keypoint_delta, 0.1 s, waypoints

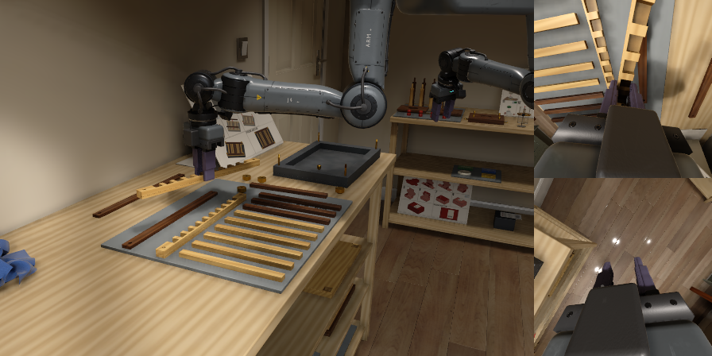R 611 325 1628, 6 94 35, 93 -18 32, 40. L -148 359 1073, -1 100 0, -72 0 70, 21. Base. Camera 469, 0 32 95, 100 0 0

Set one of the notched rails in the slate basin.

R500500499 L529501554523501488481500509 B500500500
